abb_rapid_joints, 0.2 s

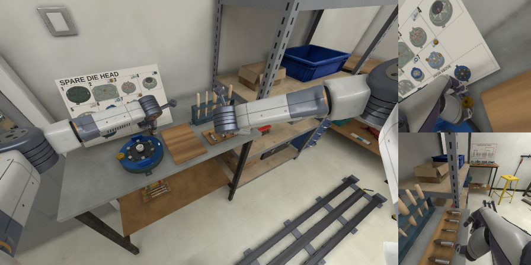R joints 107 25 -119 108 -125 89 -8, 609 -135 968, 55 17 -82, 30 -95 0, 28, tips 15 17 124, 15 77 125, 6 44 74, -10 40 66, -21 39 59. L joints 79 35 -87 84 44 -84 89, 672 223 884, 0 0 -100, -80 -59 0, 24, tips 15 -26 125, 24 -64 125, 7 -65 125, -10 -40 58, -21 -40 52. Torso joints 663. Base. Head 0 43. Camera 133 0 1380, 73 0 -68, 0 -100 0
T_ROB_R: MoveAbsJ [107.5,25.2,-118.7,108.1,-125.0,89.2,-8.4], vmax, fine, tool0;
T_ROB_R: g_MoveTo 28.2;
T_ROB_R: Set_thumb [15.2,16.9,124.3];
T_ROB_R: Set_index [15.0,76.5,124.9];
T_ROB_R: Set_middle [6.1,43.6,73.9];
T_ROB_R: Set_ring [-9.8,40.4,65.7];
T_ROB_R: Set_little [-21.1,38.8,59.2];
T_ROB_L: MoveAbsJ [79.0,34.6,-87.5,83.7,44.2,-83.8,89.4], vmax, fine, tool0;
T_ROB_L: g_MoveTo 23.6;
T_ROB_L: Set_thumb [14.9,-25.9,124.5];
T_ROB_L: Set_index [23.6,-64.4,125.4];
T_ROB_L: Set_middle [6.5,-64.7,125.1];
T_ROB_L: Set_ring [-9.8,-40.2,57.6];
T_ROB_L: Set_little [-21.2,-40.1,52.2];
Set_torso [663.2];
Set_base [0.0,0.0,0.0];
Set_head [-0.1,43.1];

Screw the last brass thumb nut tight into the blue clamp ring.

T_ROB_R: g_MoveTo 28.0;
T_ROB_R: Set_thumb [15.3,16.7,124.3];
T_ROB_R: Set_index [14.9,76.6,124.9];
T_ROB_R: Set_middle [6.1,43.7,74.1];
T_ROB_R: Set_ring [-9.9,40.5,65.6];
T_ROB_R: Set_little [-20.8,38.8,59.2];
T_ROB_L: MoveAbsJ [81.8,37.1,-87.8,92.0,46.3,-86.8,89.7], vmax, fine, tool0;
T_ROB_L: g_MoveTo 8.6;
T_ROB_L: Set_thumb [15.9,-37.4,121.5];
T_ROB_L: Set_index [22.9,-59.7,124.3];
T_ROB_L: Set_middle [6.0,-59.2,123.2];
T_ROB_L: Set_ring [-10.2,-41.6,56.5];
T_ROB_L: Set_little [-21.1,-40.9,51.1];
Set_head [-0.2,43.0];
